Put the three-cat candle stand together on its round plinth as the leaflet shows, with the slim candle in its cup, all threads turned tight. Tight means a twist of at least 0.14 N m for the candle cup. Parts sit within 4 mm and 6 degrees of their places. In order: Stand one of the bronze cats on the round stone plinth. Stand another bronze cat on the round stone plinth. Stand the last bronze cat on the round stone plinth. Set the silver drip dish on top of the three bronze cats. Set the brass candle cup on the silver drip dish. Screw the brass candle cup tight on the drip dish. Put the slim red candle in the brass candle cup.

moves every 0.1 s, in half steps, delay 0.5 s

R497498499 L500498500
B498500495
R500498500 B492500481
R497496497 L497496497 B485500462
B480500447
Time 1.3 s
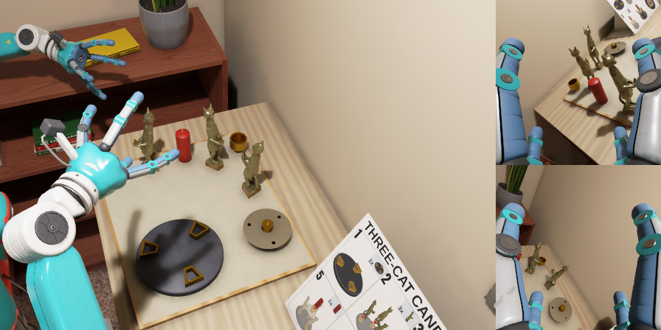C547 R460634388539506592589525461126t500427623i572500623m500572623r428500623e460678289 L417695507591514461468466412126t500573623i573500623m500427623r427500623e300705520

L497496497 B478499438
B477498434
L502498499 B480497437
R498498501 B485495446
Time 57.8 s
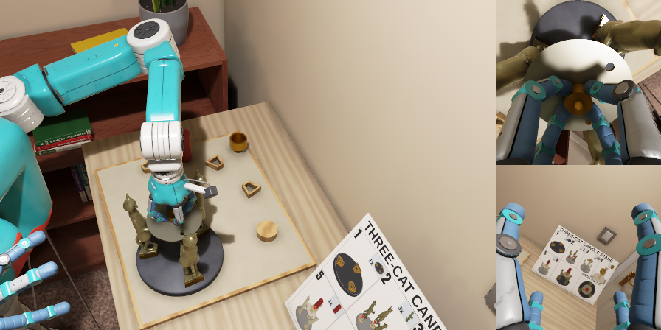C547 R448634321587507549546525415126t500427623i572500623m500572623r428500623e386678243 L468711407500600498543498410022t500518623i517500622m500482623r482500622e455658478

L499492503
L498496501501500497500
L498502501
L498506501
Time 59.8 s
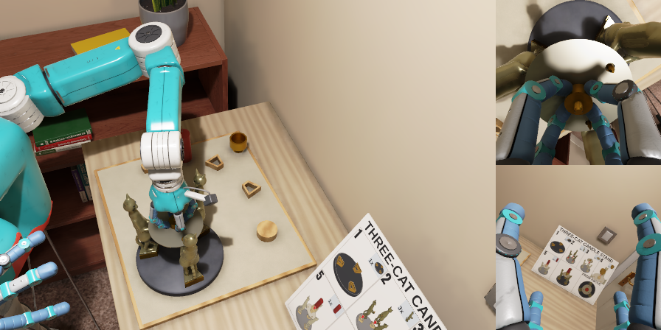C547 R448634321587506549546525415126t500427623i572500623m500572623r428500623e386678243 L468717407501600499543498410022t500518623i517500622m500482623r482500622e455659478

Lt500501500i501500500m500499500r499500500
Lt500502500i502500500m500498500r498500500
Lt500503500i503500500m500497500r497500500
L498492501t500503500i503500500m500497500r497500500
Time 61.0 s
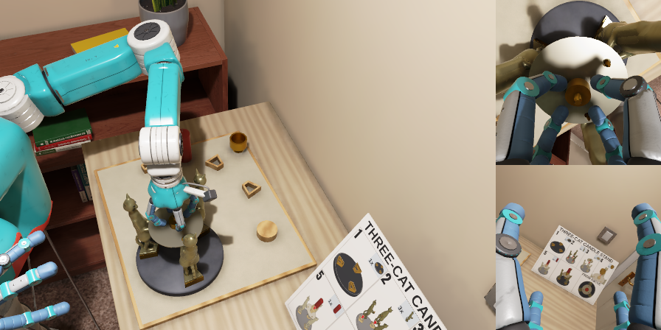C547 R448634321587506549546525415126t500427623i572500623m500572623r428500623e386678243 L468712407502600499543498410043t500529624i527500623m500473623r472500623e455657478

L529462585501470502500
L532480593500468500500
L532500595500470500500e461504556
L532512595500470500500e462506552
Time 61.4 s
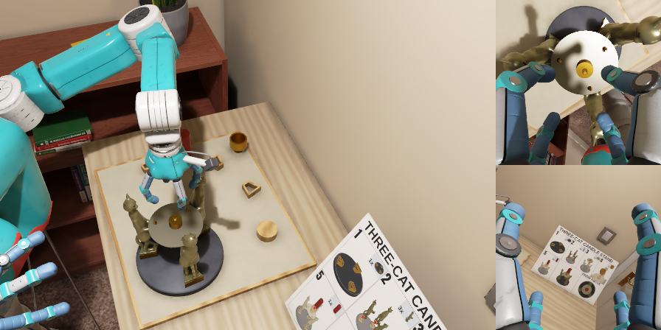C547 R448634321587506549546525415126t500427623i572500623m500572623r428500623e386678243 L469695409502600499546498411065t500539623i539500623m500461623r461500623e451649480

L532524593500470500500
L530532589500470500500
L532540588500470500500
L531546585502470499500
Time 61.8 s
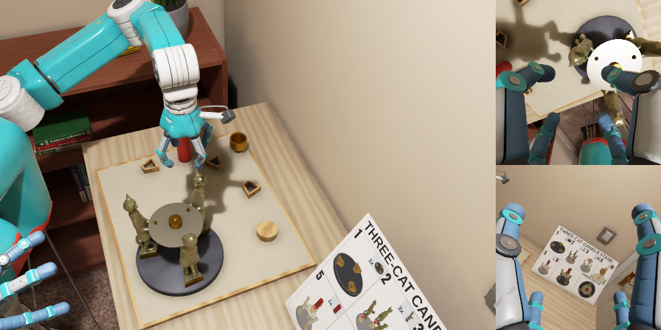C547 R448634321587506549546525415126t500427623i572500623m500572623r428500623e386678243 L475684425501600499564499423066t500539623i540500623m500460623r461500623e444647491

L528552581502468499500
L527554579500468500500
L527560578500470500500
L525562574500470500500
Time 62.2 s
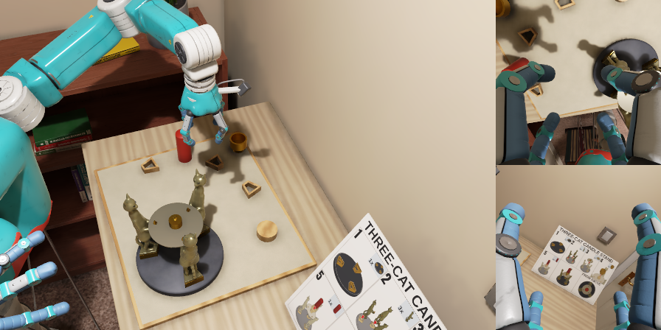C547 R448634321587506549546525415126t500427623i572500623m500572623r428500623e386678243 L483688446501600499580499439066t500539623i540500623m500460623r461500623e437649502

L524566570500470500500
L524570568500470500500
L523574566500470500500
L521574560500472500500
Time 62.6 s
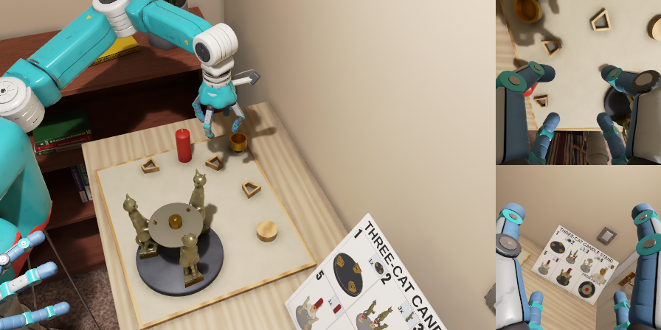C547 R448634321587506549546525415126t500427623i572500623m500572623r428500623e386678243 L490701466500600500593500463066t500539623i540500623m500460623r461500623e432654508

L516572551500478500500e510518497
L513564542499486498500e510518497
L508546527501492497500
L504526511
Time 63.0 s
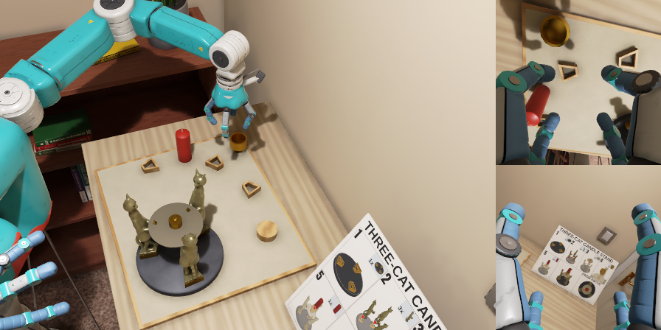C547 R448634321587506549546525415126t500427623i572500623m500572623r428500623e386678243 L496714480500600500598500482066t500539623i540500623m500460623r461500623e430659511

L501510504500500500500
hold
hold
hold
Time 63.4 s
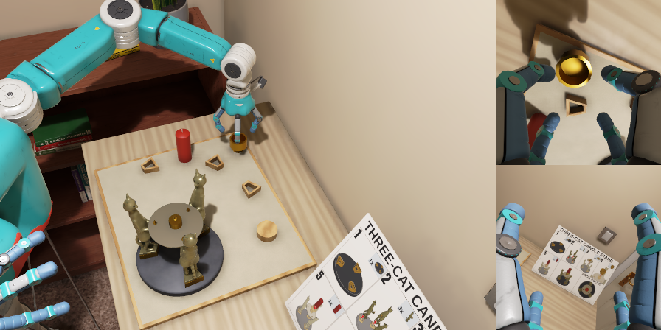C547 R448634321587506549546525415126t500427623i572500623m500572623r428500623e386678243 L500732494500600500600500502066t500539623i540500623m500460623r461500623e432664511

L496502501
L494512502
L496522501
L498528501
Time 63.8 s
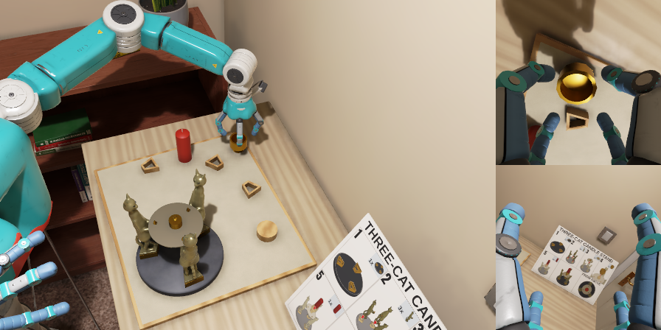C547 R448634321587506549546525415126t500427623i572500623m500572623r428500623e386678243 L501736495500600500600500503066t500539623i540500623m500460623r461500623e433666511

L498530501
L498524501
L498512501
hold
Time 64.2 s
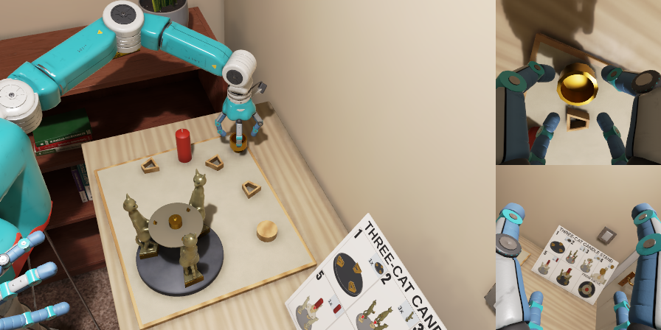C547 R448634321587506549546525415126t500427623i572500623m500572623r428500623e386678243 L501738496500600500600500503066t500539623i540500623m500460623r461500623e432666511

hold
hold
L500498500t500491500i492500500m500508500r508500500
Lt500488500i488500500m500512500r512500500
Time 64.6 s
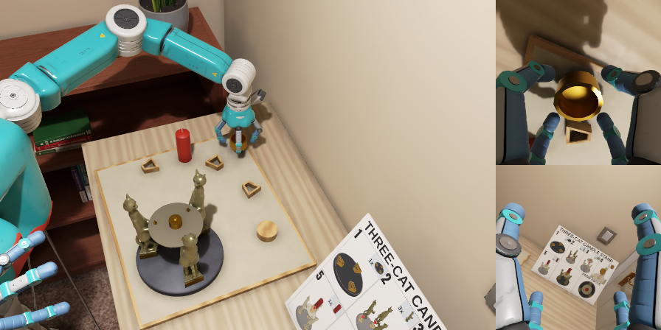C547 R448634321587506549546525415126t500427623i572500623m500572623r428500623e386678243 L501743496500600500600500503066t500539623i540500623m500460623r461500623e433669511

Lt500488500i488500500m500512500r512500500
L498498501t500497499i496500499m500504499r504500499
Lt500494498i492500498m500508498r508500498
Lt500490496i487500495m500513495r512500495
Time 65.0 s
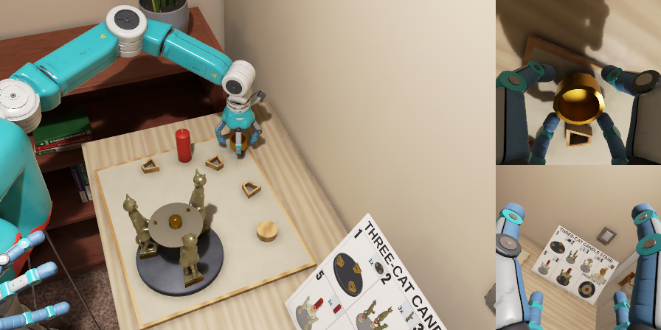C547 R448634321587506549546525415126t500427623i572500623m500572623r428500623e386678243 L500745496500600500600500503066t500539623i540500623m500460623r461500623e433669511

Lt500489496i486500495m500514495r514500495
Lr513500496
Li487500496
hold
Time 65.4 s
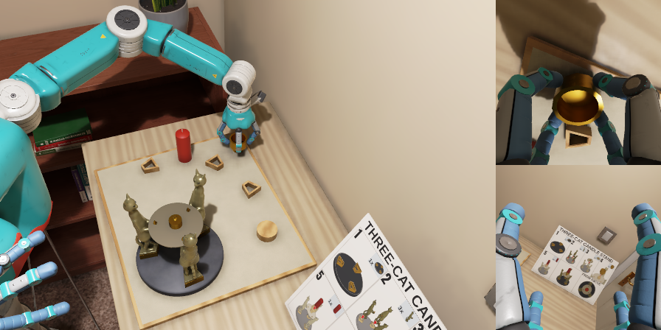C547 R448634321587506549546525415126t500427623i572500623m500572623r428500623e386678243 L501745496500600500600500503046t500529624i530500623m500470623r470500623e434669511

hold
L498482501
L498466501
L499448498
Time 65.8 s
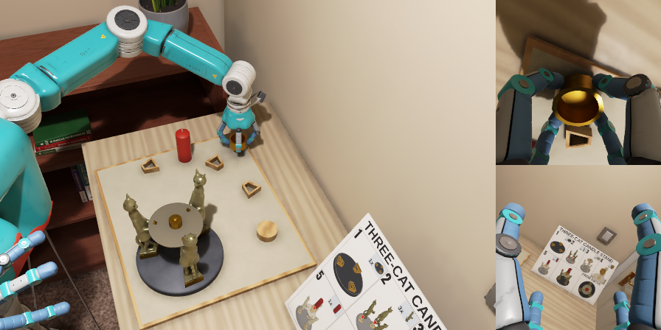C547 R448634321587506549546525415126t500427623i572500623m500572623r428500623e386678243 L501745496500600500600500503043t500528623i529500622m500471622r472500622e434669511

L499432498500496500500
L496414495500490500500
L493404492500484500500
L493396483500478500500
